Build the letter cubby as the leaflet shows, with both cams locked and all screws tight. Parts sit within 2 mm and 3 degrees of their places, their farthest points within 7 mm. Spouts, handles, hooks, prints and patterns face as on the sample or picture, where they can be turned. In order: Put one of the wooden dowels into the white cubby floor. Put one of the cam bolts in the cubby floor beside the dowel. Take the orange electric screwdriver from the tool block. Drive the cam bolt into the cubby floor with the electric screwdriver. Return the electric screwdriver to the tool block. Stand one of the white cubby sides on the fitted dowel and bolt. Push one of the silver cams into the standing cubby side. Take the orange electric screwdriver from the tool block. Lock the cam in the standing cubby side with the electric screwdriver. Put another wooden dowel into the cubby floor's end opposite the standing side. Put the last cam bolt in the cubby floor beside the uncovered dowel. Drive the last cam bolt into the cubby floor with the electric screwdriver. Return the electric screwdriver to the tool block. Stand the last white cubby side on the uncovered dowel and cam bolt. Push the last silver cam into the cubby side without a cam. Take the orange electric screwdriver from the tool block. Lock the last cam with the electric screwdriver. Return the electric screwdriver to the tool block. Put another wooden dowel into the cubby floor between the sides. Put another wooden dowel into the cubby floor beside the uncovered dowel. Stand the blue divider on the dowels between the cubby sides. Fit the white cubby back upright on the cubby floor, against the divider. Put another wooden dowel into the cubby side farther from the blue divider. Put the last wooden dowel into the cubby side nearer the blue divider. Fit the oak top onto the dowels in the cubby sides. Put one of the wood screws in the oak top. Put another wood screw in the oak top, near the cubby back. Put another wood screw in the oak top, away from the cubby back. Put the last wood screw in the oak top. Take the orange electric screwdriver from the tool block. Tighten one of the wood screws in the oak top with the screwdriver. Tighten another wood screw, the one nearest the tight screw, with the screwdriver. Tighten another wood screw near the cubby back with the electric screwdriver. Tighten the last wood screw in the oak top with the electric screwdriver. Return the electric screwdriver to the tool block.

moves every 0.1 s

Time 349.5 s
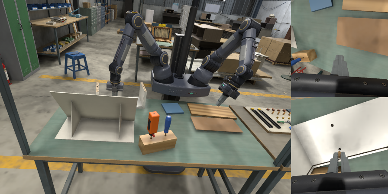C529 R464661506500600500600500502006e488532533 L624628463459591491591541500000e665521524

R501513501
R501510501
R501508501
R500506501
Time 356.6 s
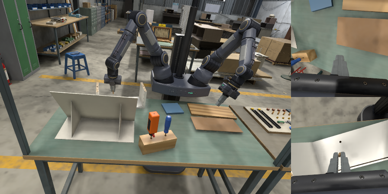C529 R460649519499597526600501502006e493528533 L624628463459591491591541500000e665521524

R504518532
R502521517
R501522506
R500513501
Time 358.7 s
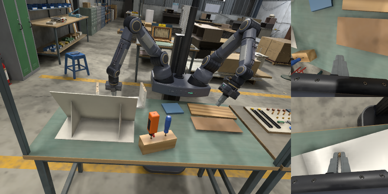C529 R460664525500596526600499502006e486536527 L624628463459591491591541500000e665521524

R500502502
R501502502
R502502502
R502502501
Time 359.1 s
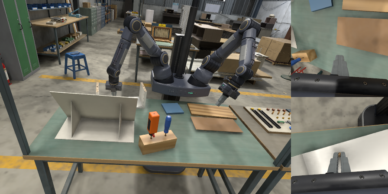C529 R460664525499597526600500502006e486536528 L624628463459591491591541500000e665521524

R502502500
R501502500
R500502500
hold
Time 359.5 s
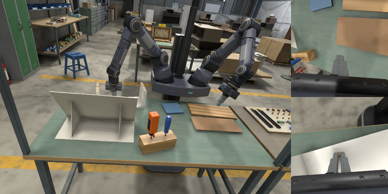C529 R460664525500596526600500502006e486536527 L624628463459591491591541500000e665521524

R499502501
R500503501
R500505501
hold
R501505501
hold
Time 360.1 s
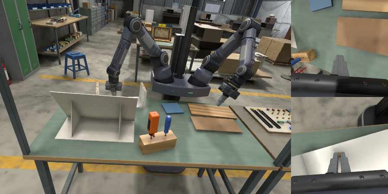C529 R460664525500596526600500502006e486536527 L624628463459591491591541500000e665521524

hold
R501498501
R501491501
R500484501
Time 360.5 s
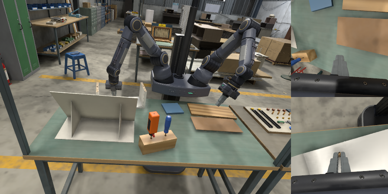C529 R460662525500597526600500502006e487535528 L624628463459591491591541500000e665522524

R501483501
R501489501
hold
hold
hold
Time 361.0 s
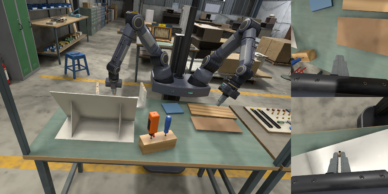C529 R460659525500597526600500502006e489532531 L624628463459591491591541500000e665521524

hold
hold
hold
R501500501
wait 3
R501506501
R500512501
